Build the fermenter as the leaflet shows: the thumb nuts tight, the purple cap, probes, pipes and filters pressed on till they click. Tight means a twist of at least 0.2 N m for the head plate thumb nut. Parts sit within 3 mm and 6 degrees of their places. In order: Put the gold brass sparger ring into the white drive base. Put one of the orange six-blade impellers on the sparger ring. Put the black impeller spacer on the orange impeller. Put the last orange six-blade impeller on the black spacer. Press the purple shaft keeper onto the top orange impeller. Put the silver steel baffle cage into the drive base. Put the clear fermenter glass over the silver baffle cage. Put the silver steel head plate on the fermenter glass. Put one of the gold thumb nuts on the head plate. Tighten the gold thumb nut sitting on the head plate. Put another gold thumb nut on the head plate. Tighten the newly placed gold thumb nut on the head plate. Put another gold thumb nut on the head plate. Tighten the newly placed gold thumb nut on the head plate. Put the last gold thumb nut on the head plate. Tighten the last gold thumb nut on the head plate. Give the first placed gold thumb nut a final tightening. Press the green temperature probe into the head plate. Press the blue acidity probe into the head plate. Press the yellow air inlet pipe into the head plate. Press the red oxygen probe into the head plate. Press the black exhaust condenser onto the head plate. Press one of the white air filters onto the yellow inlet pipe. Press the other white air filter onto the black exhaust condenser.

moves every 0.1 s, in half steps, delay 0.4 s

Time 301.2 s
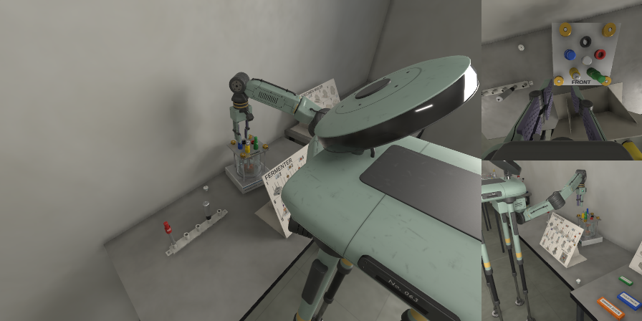C537 R492629473500600501586500550033e571599441

R432516418e445518522
R433520420e443512516
R432522418e441502508
R433524420e432518514
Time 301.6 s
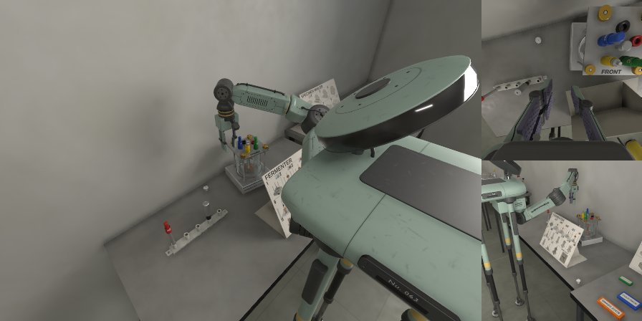C537 R478630455501600501586499550033e564595441

R436526420e429520513
R435528423e430508503
R436526420e431496493
R436528420e421514497
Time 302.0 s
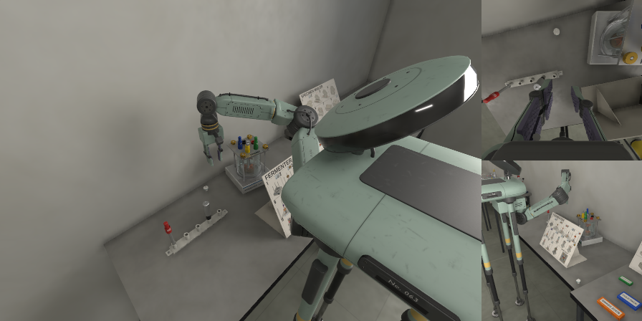C537 R463634437501600501586499550033e551597444

R434530419e412528498
R434532421
R436530420
R436530420
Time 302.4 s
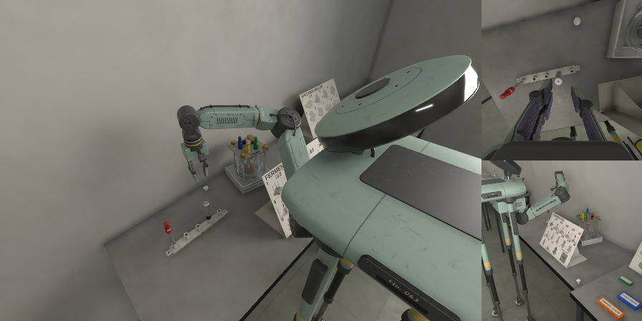C537 R449640420501600501586499550033e535599444

R437530422e423504467
R436532420e424502461
R443528428e433504463
R453522443e447508470
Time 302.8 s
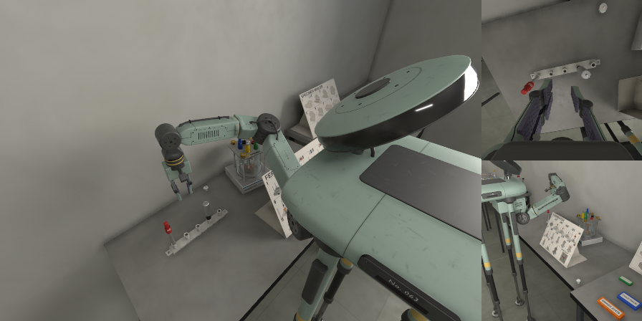C537 R435646403501600501586499550033e517603442

R471514467e468506480
R488506486
R498500497
hold
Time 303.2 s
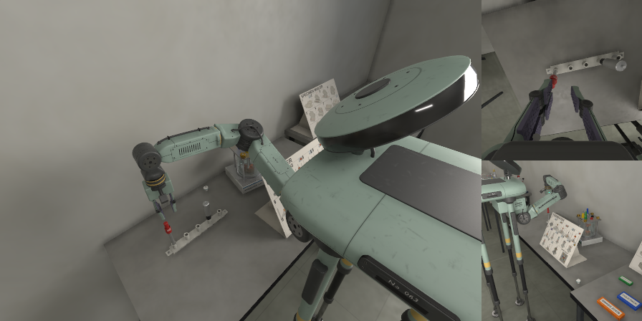C537 R422653387501600500586499550033e500603434

hold
hold
hold
R501500502
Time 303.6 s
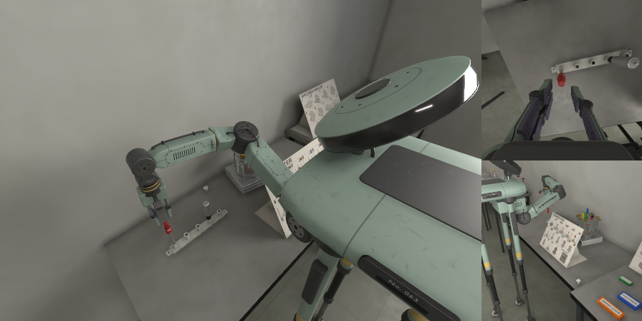C537 R419654384500600500586500550033e495604431

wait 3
R500528500
R500556500
R500566500
R499556498e497524509
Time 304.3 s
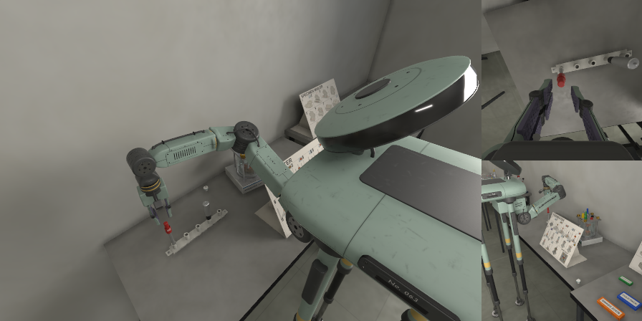C537 R420654384500600500586500550033e496604431

R500532500e502510506
Re501502502
R500500500
R500500500500500500467
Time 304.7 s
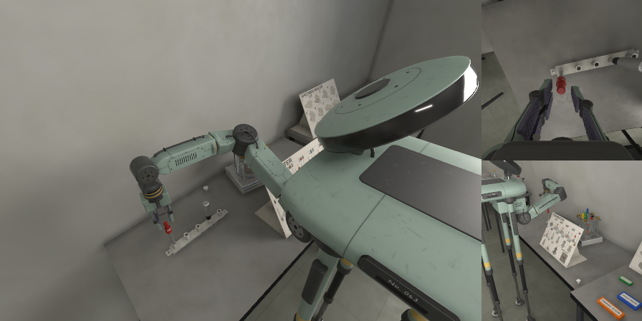C537 R419663384500600500586500550033e495609433

hold
hold
hold
hold
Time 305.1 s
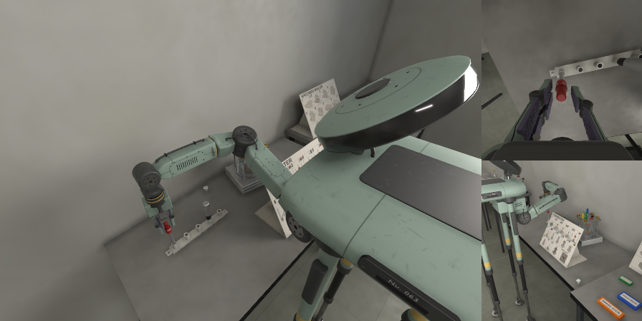C537 R419667384500600500586500550033e495610434

hold
hold
hold
hold
